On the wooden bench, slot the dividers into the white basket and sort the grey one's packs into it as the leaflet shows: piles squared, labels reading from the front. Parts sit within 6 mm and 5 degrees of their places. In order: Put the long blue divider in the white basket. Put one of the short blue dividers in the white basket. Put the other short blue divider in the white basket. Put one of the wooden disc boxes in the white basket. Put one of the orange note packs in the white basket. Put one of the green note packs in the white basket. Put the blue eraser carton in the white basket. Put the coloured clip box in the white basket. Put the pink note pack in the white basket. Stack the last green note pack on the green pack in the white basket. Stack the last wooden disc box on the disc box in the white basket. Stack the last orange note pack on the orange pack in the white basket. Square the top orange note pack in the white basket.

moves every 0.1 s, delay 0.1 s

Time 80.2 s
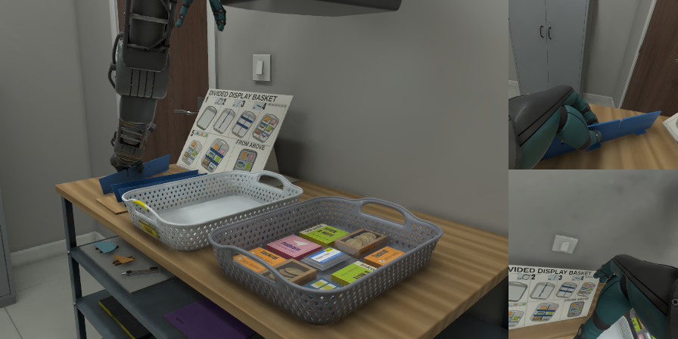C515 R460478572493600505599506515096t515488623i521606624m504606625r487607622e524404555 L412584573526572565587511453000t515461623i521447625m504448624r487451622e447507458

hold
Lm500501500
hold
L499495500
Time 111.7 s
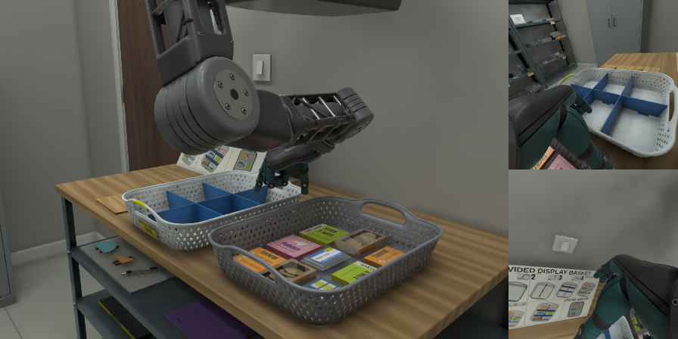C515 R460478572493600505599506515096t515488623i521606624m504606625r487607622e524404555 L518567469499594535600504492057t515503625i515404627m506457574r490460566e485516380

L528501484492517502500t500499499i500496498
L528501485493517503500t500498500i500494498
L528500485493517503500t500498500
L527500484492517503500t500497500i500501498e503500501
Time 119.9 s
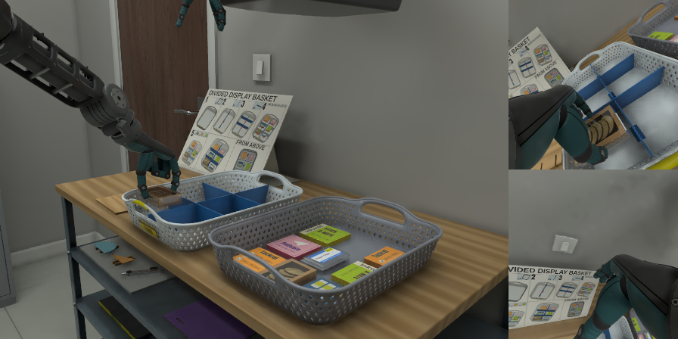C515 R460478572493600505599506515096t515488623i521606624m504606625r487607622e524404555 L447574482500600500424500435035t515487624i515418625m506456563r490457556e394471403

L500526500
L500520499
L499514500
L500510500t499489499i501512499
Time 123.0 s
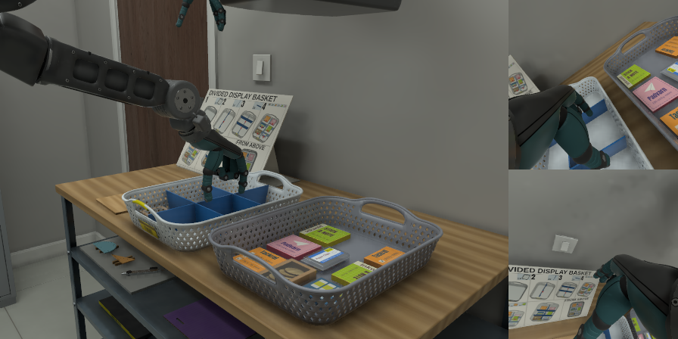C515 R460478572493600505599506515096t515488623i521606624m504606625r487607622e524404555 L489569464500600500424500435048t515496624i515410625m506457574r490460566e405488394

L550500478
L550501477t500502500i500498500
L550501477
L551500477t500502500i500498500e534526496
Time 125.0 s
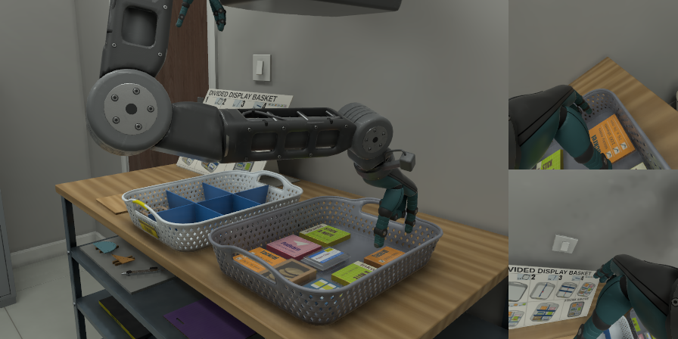C515 R460478572493600505599506515096t515488623i521606624m504606625r487607622e524404555 L565577431500600500425500434057t515503624i515404625m506457574r490460566e460519386

L501512500
L501515500
L501515500
L501514500
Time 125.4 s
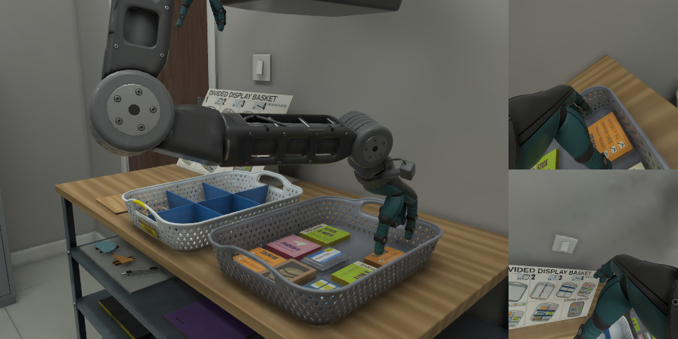C515 R460478572493600505599506515096t515488623i521606624m504606625r487607622e524404555 L565581431500600500425500434057t515503624i515404625m506457574r490460566e460519386

L500513500
L500512500
L500511500
L500506500
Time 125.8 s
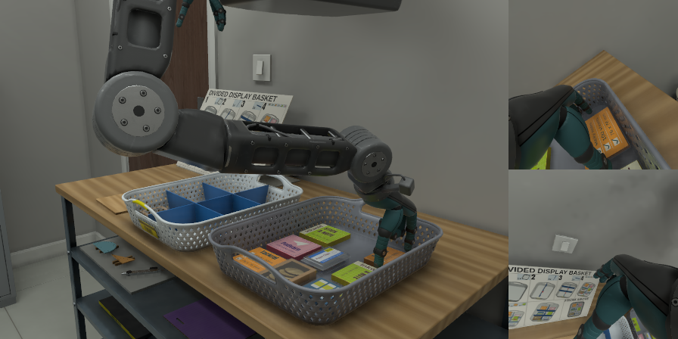C515 R460478572493600505599506515096t515488623i521606624m504606625r487607622e524404555 L565587431500600500425500434057t515503624i515404625m506457574r490460566e461519387

L500502500
hold
Lt500496500i500505500
hold
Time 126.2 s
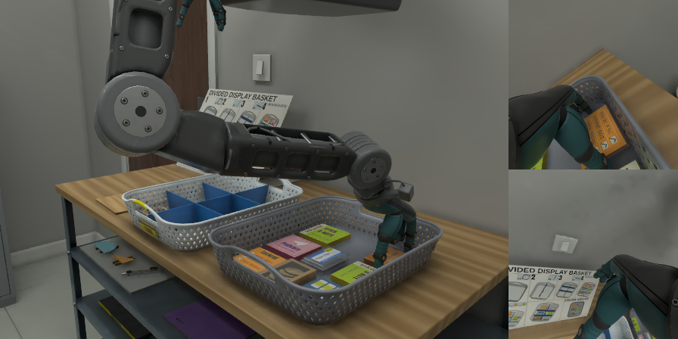C515 R460478572493600505599506515096t515488623i521606624m504606625r487607622e524404555 L565588431500600500425500434057t515503625i515404625m506457574r490460566e462520387

Lt500496500i500505500
Lt500496500i500505500
Lt500498500i500502500
Lt501493501i501508501m500500499r500500499
Lt501487501i501513501m500500497r500500497
Lt500485501i501516501
Lm500500497r500500497
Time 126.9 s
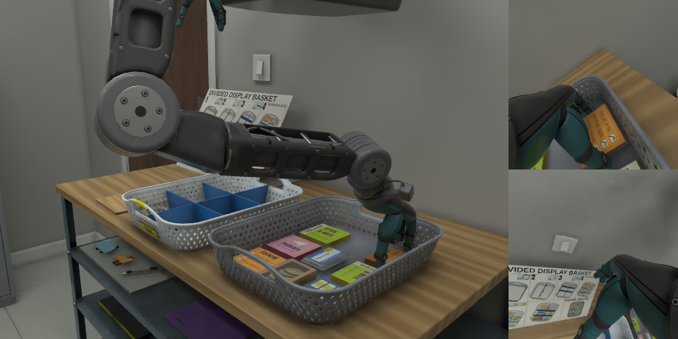C515 R460478572493600505599506515096t515488623i521606624m504606625r487607622e524404555 L565588431500600500425500434050t515498625i515409625m506457573r490460565e462520387

Lt500486500m500500497r500500497
Lm500500497
Lm500500497r500500497
hold
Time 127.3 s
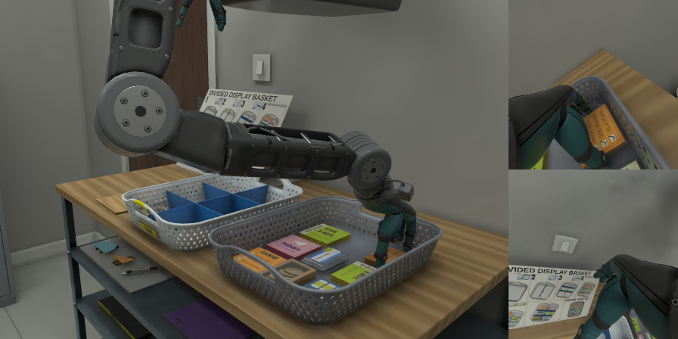C515 R460478572493600505599506515096t515488623i521606624m504606625r487607622e524404555 L565588431500600500425500434049t515497625i515409626m506457569r490460560e462520387

L500496500m500500497r500499497
L500487500e497500502
L501473500m500500497r500499498
L500461500
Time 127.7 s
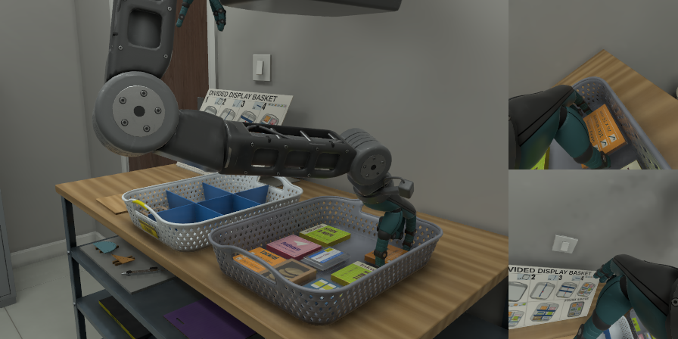C515 R460478572493600505599506515096t515488623i521606624m504606625r487607622e524404555 L565586431500600500425500434050t515498625i515409626m506457566r490459557e461520387

L495458505500504500500
L486464517500510500500i501515500m500499499r500498499
L476475530500514500500e473504532
L469488536499517500500
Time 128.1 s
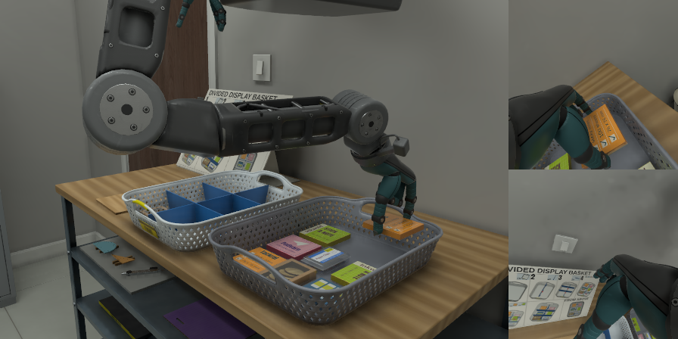C515 R460478572493600505599506515096t515488623i521606624m504606625r487607622e524404555 L561569436501600500419501441050t515498625i515410626m506456563r490457556e453520392

L467497538499519500500
L467499539500520500500
L467499539500520500500
L466500539499520500500
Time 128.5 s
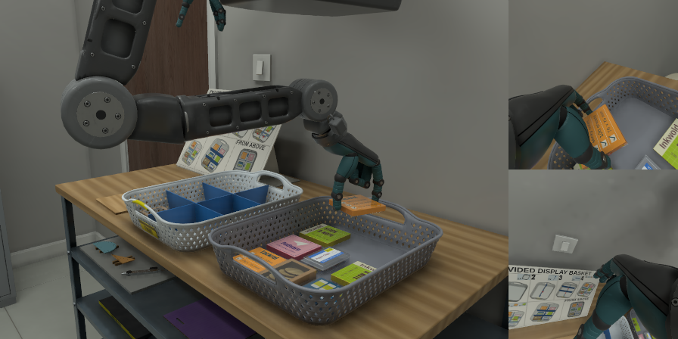C515 R460478572493600505599506515096t515488623i521606624m504606625r487607622e524404555 L547567451500600501406500466050t515498625i515410626m506456563r490457556e438518412

L466500539499520500500
L467499539499520499500
L467500538499520499500
L466500538499519500500
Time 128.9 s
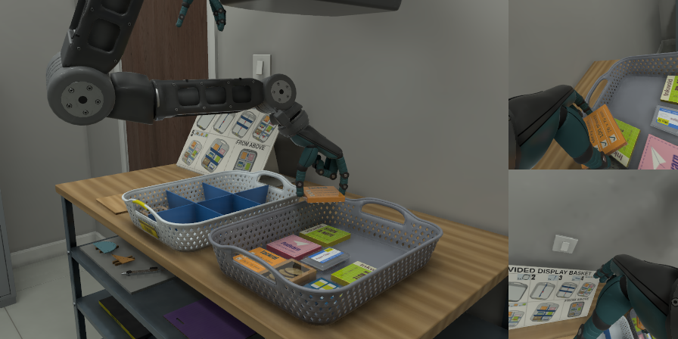C515 R460478572493600505599506515096t515488623i521606624m504606625r487607622e524404555 L534567465500600500400500491050t515498625i515410626m506456563r490457556e428511428

L467499538499519500500
L467499538499520500500
L467499538500520499500
L467500538500520499500
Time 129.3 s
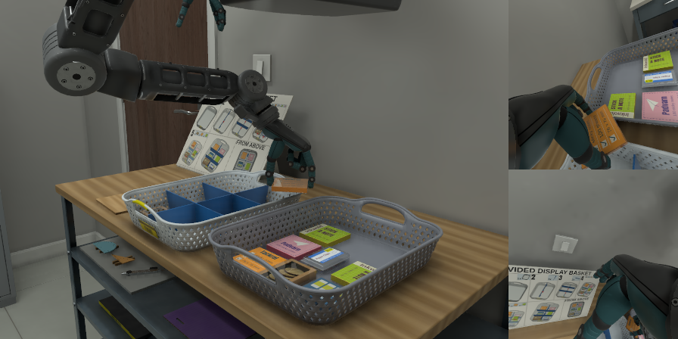C515 R460478572493600505599506515096t515488623i521606624m504606625r487607622e524404555 L519567482499600500402500520050t515498625i515410626m506456563r490457556e421500444

L467500538499520500500
L467499538500520500500
L467499538500520500500e508486526
L466500537500520500500e511486527
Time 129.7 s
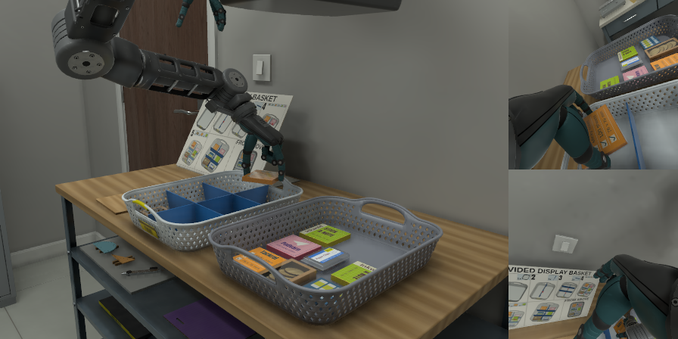C515 R460478572493600505599506515096t515488623i521606624m504606625r487607622e524404555 L503567500500600500414500551050t515498625i515410626m506456563r490457556e423493457

L468502537500519500500e515488526
L470507534500518500500e519491524
L477512526500514501500
L487516515500508501500
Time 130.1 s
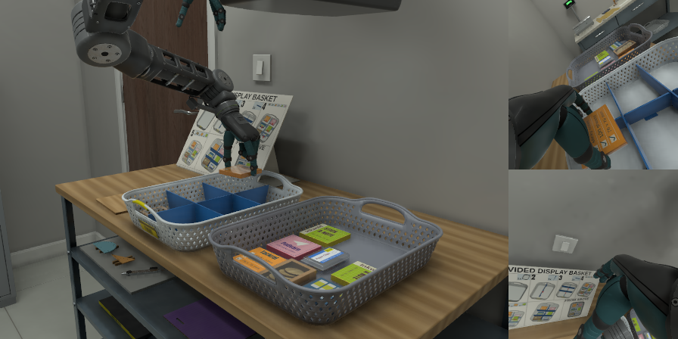C515 R460478572493600505599506515096t515488623i521606624m504606625r487607622e524404555 L491568513501600500429501570050t515498625i515410626m506456563r490457556e428489465

L495515505
L499508501501501500500
hold
hold
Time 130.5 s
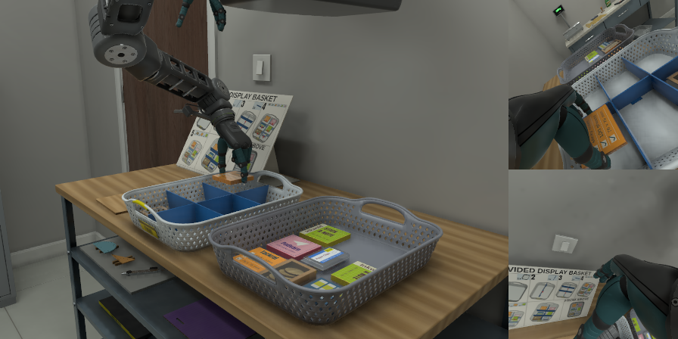C515 R460478572493600505599506515096t515488623i521606624m504606625r487607622e524404555 L487573517500600500434500576050t515498625i515410626m506456563r490457556e433490468

hold
L500507501
L501515502500501501500e513512497
L502523501e521520494
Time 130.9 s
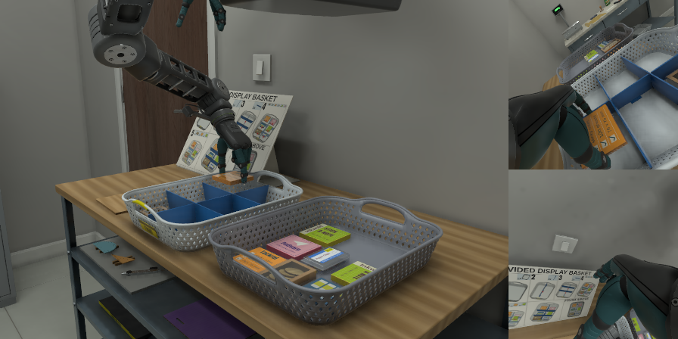C515 R460478572493600505599506515096t515488623i521606624m504606625r487607622e524404555 L487574517500600500434500575050t515498625i515410626m506456563r490457556e434490468

L502527500500500500500e522518495
L500525500
L500519500
L500513500
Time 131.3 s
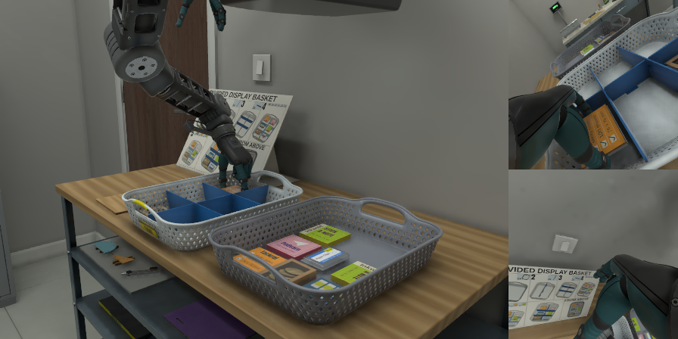C515 R460478572493600505599506515096t515488623i521606624m504606625r487607622e524404555 L488586518500600500435500576050t515498625i515410626m506456563r490457556e443498467

L500510500t501489500i500511500
Lt500496500i500504500
L500501500t500501500i500499500
Lt500502500i500497500
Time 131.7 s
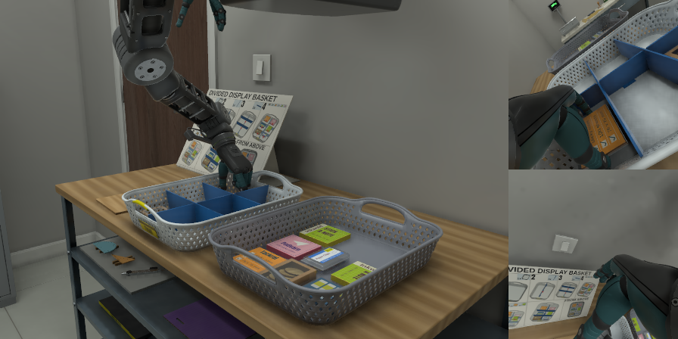C515 R460478572493600505599506515096t515488623i521606624m504606625r487607622e524404555 L488589517500600500435500576051t515499624i515410625m506456563r490457556e445498467

hold
Li500499500
hold
Li500499500m500501504r500502504
Lm500500506r500501505
Lt500501500i500499500m500500506r500501505
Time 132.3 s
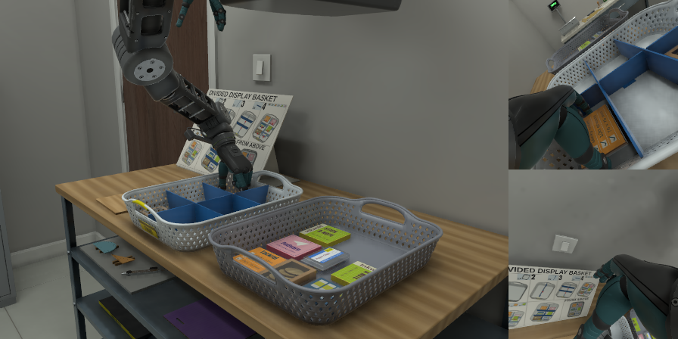C515 R460478572493600505599506515096t515488623i521606624m504606625r487607622e524404555 L488589517500600500435500576054t515501624i515406625m506456565r490458558e445498467

Lm500500506r500501506
L500499500m500500505
L500494500
L500486500
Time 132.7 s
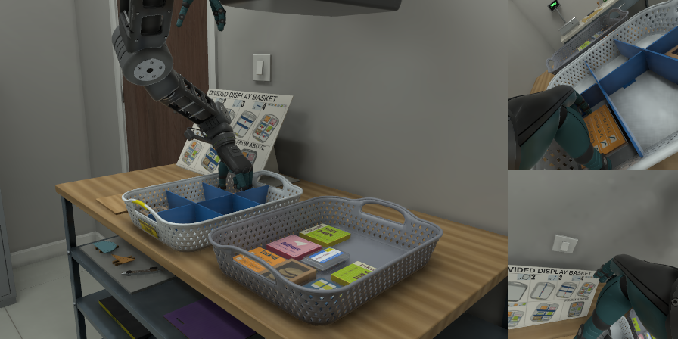C515 R460478572493600505599506515096t515488623i521606624m504606625r487607622e524404555 L488589517500600500435500576056t515502624i515406625m506456573r490459564e444498467

L499477500i500499500r500501501
L499471500
L500469500m500500501
L500469500e484490501
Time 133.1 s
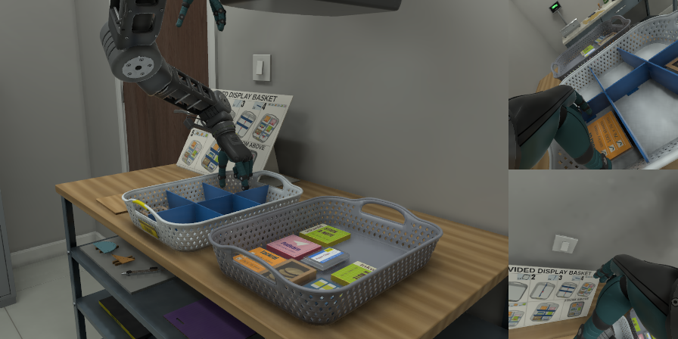C515 R460478572493600505599506515096t515488623i521606624m504606625r487607622e524404555 L488580517500600500435499576056t515502624i514405625m506456574r490460565e439496466

L500475500e487490501
L500482500
L500491500
hold
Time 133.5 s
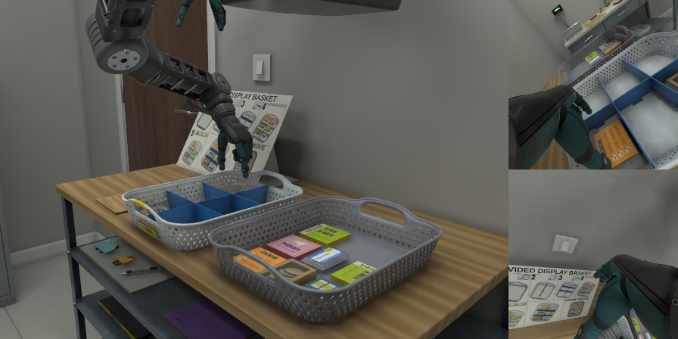C515 R460478572493600505599506515096t515488623i521606624m504606625r487607622e524404555 L488569517500600500435499576056t515502624i514405625m506456574r490460566e433493465

hold
hold
B499500500
B491501500
B477501500
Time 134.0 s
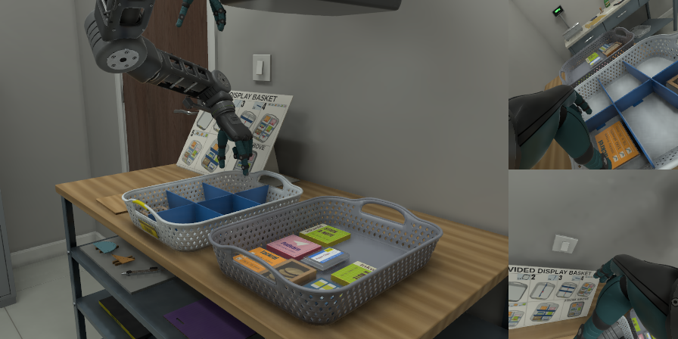C515 R460478572493600505599506515096t515488623i521606624m504606625r487607622e524404555 L487569517500600500435500576056t515502624i514405625m506456574r490460566e433493465

L502500497 B462500499
B450500499
B444500499
B445500500
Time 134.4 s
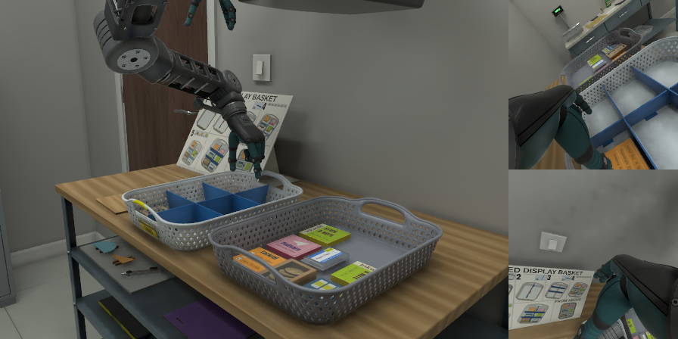C515 R472478559493600505599506515096t515488623i521606624m504606625r487607622e537404540 L499568504500600500435500576056t515502624i514405625m506456574r490460566e447493450

B452500500
B464500500
B479500499
hold
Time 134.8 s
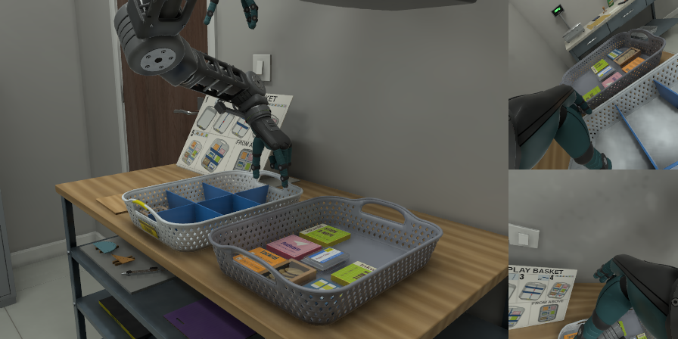C515 R484478545493600505599506515096t515488623i521606624m504606625r487607622e547404529 L511569491500600500435500576056t515502624i514405625m506456574r490460566e456493439

hold
hold
hold
hold
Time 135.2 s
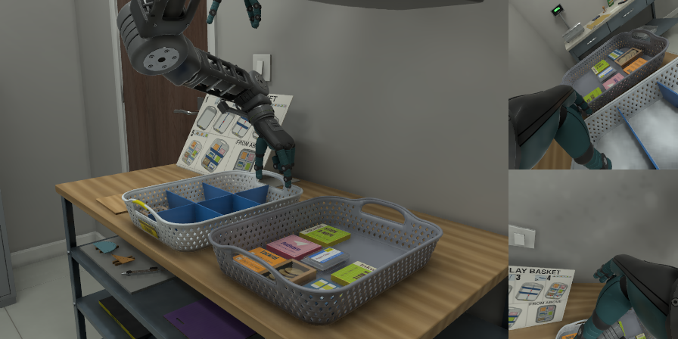C515 R485478544493600505599506515096t515488623i521606624m504606625r487607622e548404528 L512568490500600500435500576056t515502624i514405625m506456574r490460566e457493438

hold
L502500495500497500500
L505500488500493500500
L508501480500489500500
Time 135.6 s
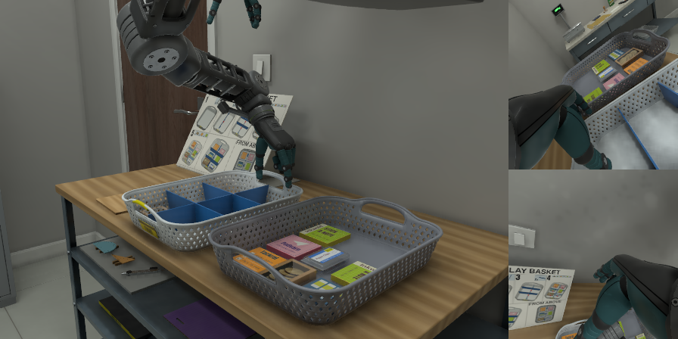C515 R485478544493600505599506515096t515488623i521606624m504606625r487607622e548404528 L512568489500600500434500575056t515502624i514405625m506456574r490460566e457493437

L511500476500485500500
L513500471500483500500
L514500469500482500500
L514500468500481500500
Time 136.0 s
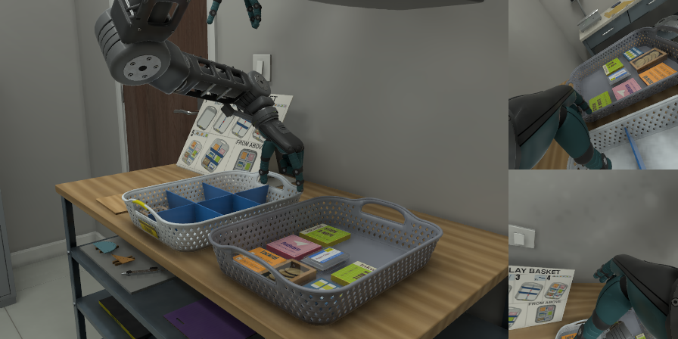C515 R485478544493600505599506515096t515488623i521606624m504606625r487607622e548404528 L518568478499600500418499557056t515502624i514405625m506456574r490460566e448498424

L514500468500481500500
L514500468500481500500e486506467
L514501468500481499500e488505468
L514501469500481499500
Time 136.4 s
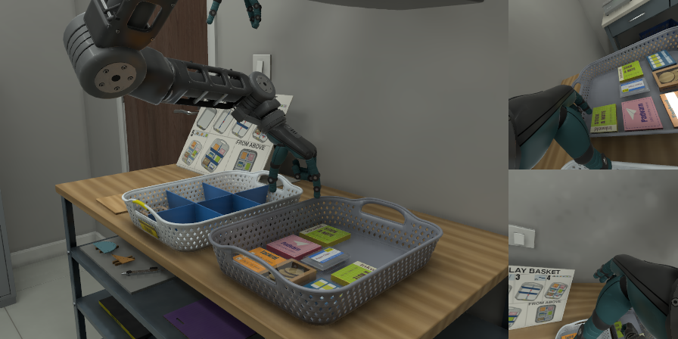C515 R485478544493600505599506515096t515488623i521606624m504606625r487607622e548404528 L524568464499600500405499532056t515502624i514405625m506456574r490460566e442501410

L514501468500481500500t500501500i500499500
L515500468500481500500
L514500468500481500500
L514500469500481500500
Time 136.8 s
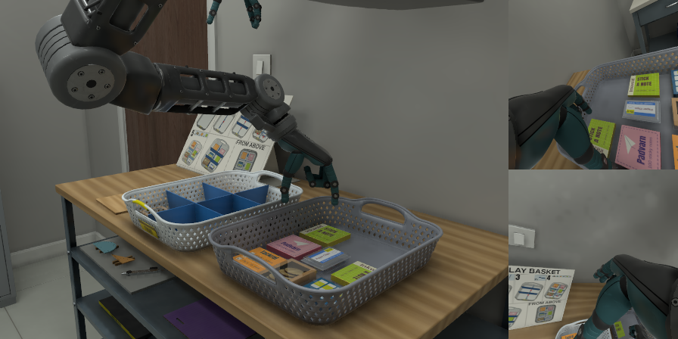C515 R485478544493600505599506515096t515488623i521606624m504606625r487607622e548404528 L530568451500600500400500504058t515503624i514404625m506456574r490460566e441504394

L514501468500481500500
L515501468500481500500
L514500468500481500500
L514500469500481500500
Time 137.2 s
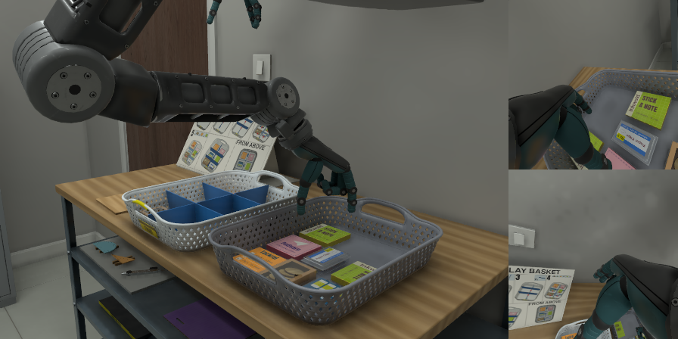C515 R485478544493600505599506515096t515488623i521606624m504606625r487607622e548404528 L536569439500600500402500479058t515503624i514404625m506456574r490460566e442506381

L514500468500481501500
L515501468501481501500
L514503469501481500500
L512508471501483500500
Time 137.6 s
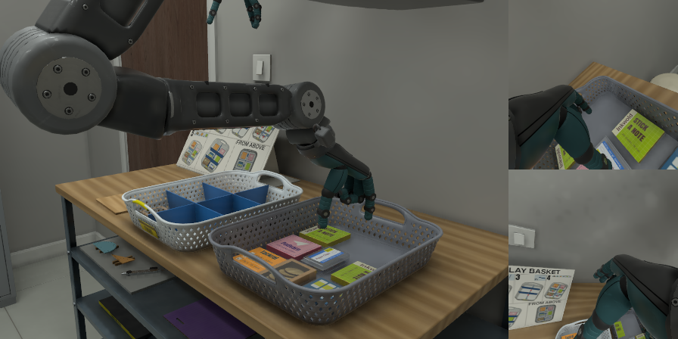C515 R485478544493600505599506515096t515488623i521606624m504606625r487607622e548404528 L542568426500600500412500453058t515503624i514404625m506456574r490460566e449506362

L511514475500485501500
L507519484500490501500
L504519492501495500500
L500512498
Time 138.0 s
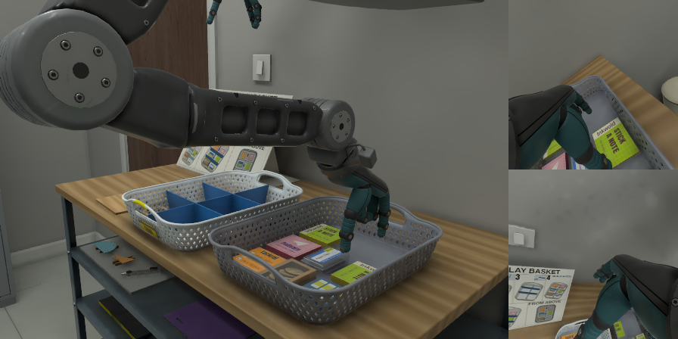C515 R485478544493600505599506515096t515488623i521606624m504606625r487607622e548404528 L547574416500600499424499435058t515503624i514404625m506456574r490460566e457505347

hold
hold
hold
hold
L500507500
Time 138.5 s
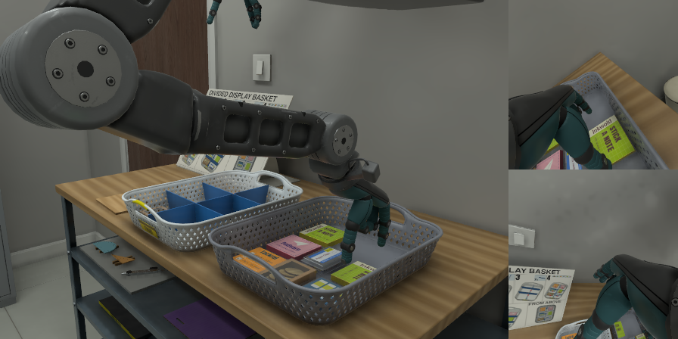C515 R485478544493600505599506515096t515488623i521606624m504606625r487607622e548404528 L547577415500600500425500434058t515503624i514404625m506456574r490460566e458505347

L500513500
L500516501
L499516500
L499515500
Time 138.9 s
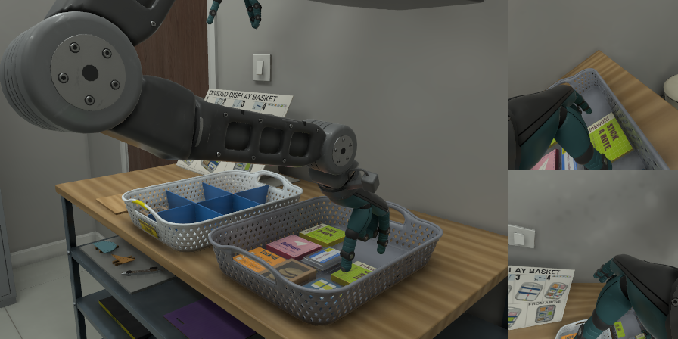C515 R485478544493600505599506515096t515488623i521606624m504606625r487607622e548404528 L547582415500600500425500434058t515503624i514404625m506456574r490460566e459506348

L500513499
L500511500
L500511500
L500507500
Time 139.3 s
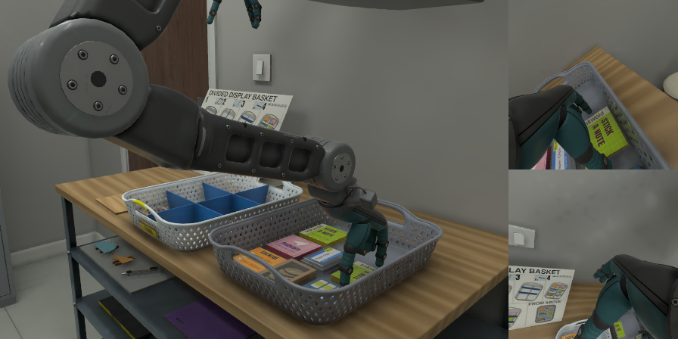C515 R485478544493600505599506515096t515488623i521606624m504606625r487607622e548404528 L547587415500600500425500434058t515503624i514404625m506456574r490460566e460507349

hold
hold
Lt500494500i500505500
hold
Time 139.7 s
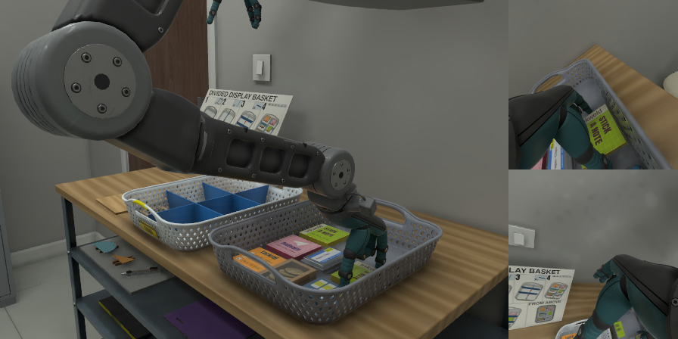C515 R485478544493600505599506515096t515488623i521606624m504606625r487607622e548404528 L547589415500600500425500434058t515503624i514404625m506456574r490460566e461507349

Lt500495500i500504500
Lt500499500i501501500
Lt500494501i501507501m500500499
Lt500488501i501512501m500500497r500500497
L500500500t501484500i501516501
Lm500500497r500500497
